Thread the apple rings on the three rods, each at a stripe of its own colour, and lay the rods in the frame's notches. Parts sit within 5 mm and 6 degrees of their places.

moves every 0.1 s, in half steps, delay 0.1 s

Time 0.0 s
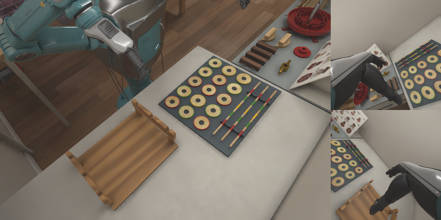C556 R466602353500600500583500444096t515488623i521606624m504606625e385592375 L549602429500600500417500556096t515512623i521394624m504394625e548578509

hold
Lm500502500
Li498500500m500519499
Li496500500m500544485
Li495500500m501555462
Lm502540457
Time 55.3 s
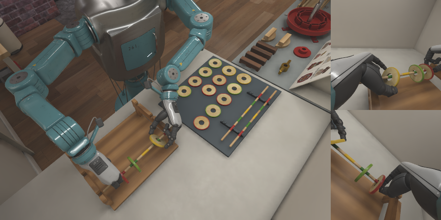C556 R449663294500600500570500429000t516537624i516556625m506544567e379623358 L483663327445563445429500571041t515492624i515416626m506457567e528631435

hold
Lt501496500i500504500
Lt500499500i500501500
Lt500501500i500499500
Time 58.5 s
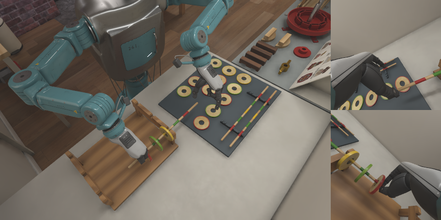C556 R467663311500600500570500429000t516537624i516556625m506544567e383621357 L528657360485597482420499560052t515499624i515407626m506457574e547608450

R465500467 L529556520515496486500
R457500457 L525554519514496489500
R446500447 L522550515512496489500
R443500444498500500500e485502506 L517542512510498491500
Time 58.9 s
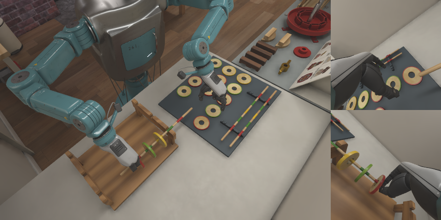C556 R460663305500600500570500429000t516537624i516556625m506544567e381622358 L535668365495600494418499558052t515499624i515407626m506457574e548612449

R452500452e491496504 L512536509507498494500
R465498465 L510530506
R481498482 L505518503501500498500
hold
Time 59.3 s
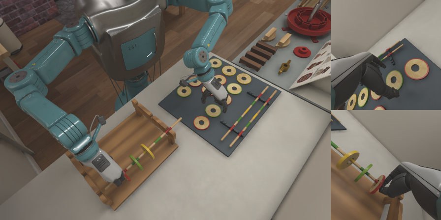C556 R450663295500600500570500429000t516537624i516556625m506544567e379622359 L538676368500600499417500556052t515499624i515407626m506457574e547616448

hold
hold
hold
hold
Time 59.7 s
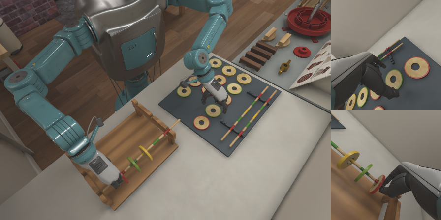C556 R449663294500600500570500429000t516537624i516556625m506544567e379622359 L538677368501600500417501556052t515499624i515407626m506457574e547616448

hold
hold
hold
hold
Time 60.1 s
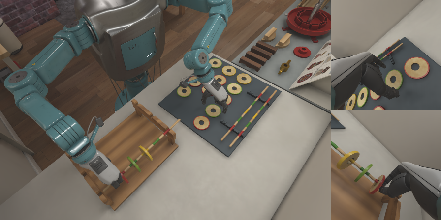C556 R449663294500600500570500429000t516537624i516556625m506544567e379622359 L538677368501600500417501556052t515499624i515407626m506457574e547616448

hold
L500512500
L500524500
L500528500
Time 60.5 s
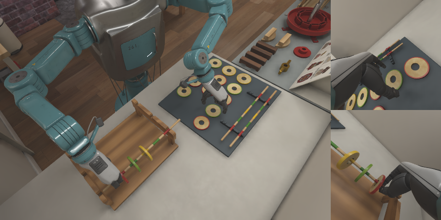C556 R449663294500600500570500429000t516537624i516556625m506544567e379622359 L538678368501600500417501556052t515499624i515407626m506457574e547616448

L500524500
L500514500e497500497
hold
hold
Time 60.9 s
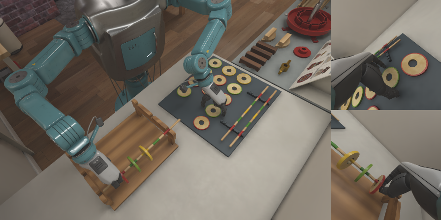C556 R449663294500600500570500429000t516537624i516556625m506544567e379622359 L538683368501600500417501556052t515499624i515407626m506457574e547619448

hold
Lt500495500i500505500
L500502500t500489500i500510500
Rt502506499 Lt500489500i500511500
Lt500499500i500501500
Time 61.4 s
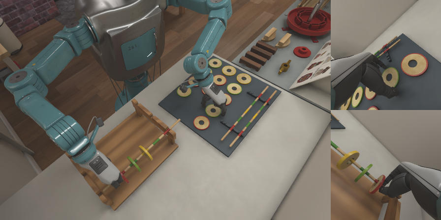C556 R449663294500600500570500429000t516537624i516556625m506544567e379622359 L538683368501600500417501556045t515494625i515413626m506457574e547618447

Lt500496500i500503500m500500498
Lm500500497
L500490500499500502500t500495500i500505500m500500497
L498470499495500505500i501505500m500500497
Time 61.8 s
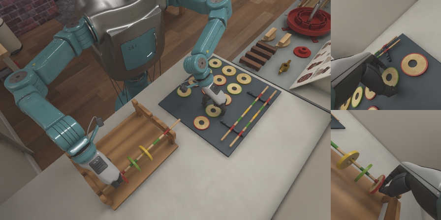C556 R449663294500600500570500429000t516537625i516556625m506544567e379622359 L538683368500600500417501556041t515492624i515415626m506457572e547618447

L491452496484502512500m500500497
L480446494473506523500t501495500m500500497
L471452490462508532500i500505500m500500497
L464460486457508537500e541512544
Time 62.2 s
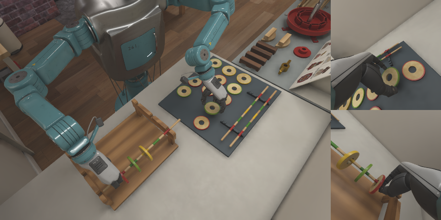C556 R449663294500600500570500429000t516537625i516556625m506544567e379622359 L535674367491599489419499558040t515491625i515416626m506457569e552616452

L457470482455508537500e536524539
L452478479455508537500e531538534
L450484479454508540500e525554529
L448484479454510540500
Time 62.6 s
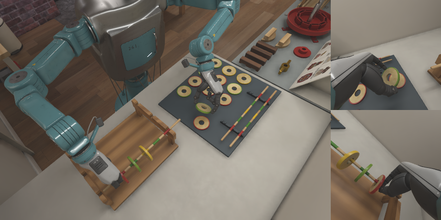C556 R449663294500600500570500429000t516537625i516556625m506544567e379623359 L526667362465585460423498563040t515491625i515416626m506457567e559621460

L450486479455510537500
L451488477459508536500
L455496474464506531500
L460506470473504523500
